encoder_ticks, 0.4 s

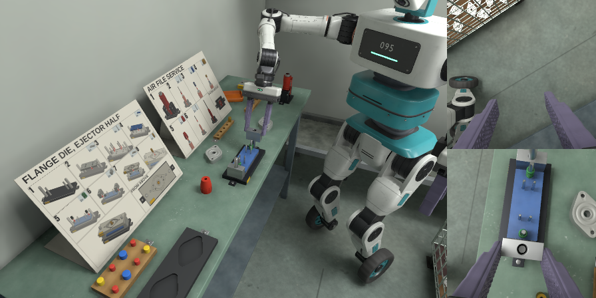R joints 95 46 -102 103 -96 63 24, 524 -168 99, 26 19 -95, 57 -82 -1, 56. L joints 76 76 -63 109 91 -104 -45, 400 398 177, 0 0 -100, 98 22 0, 67. Torso joints 354. Base. Camera 1075 602 706, -38 -71 -59, -88 48 -1
3126,2576,884,3225,954,2769,2322,56,2915,2910,1328,3285,3085,867,1536,67,354,0,0,2048

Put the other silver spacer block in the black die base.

3076,2567,859,3211,902,2715,2334,46,2916,2911,1328,3285,3086,867,1536,67,354,0,0,2048
